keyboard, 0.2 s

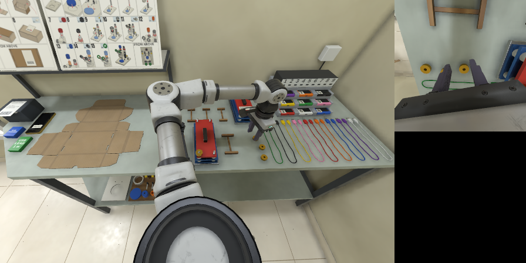R 253 517 420, -2 100 -1, -31 0 95, 40. Base. Head 0 50. Camera 576, 0 77 64, 100 0 0

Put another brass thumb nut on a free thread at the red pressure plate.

> d20 f5 w9 q10
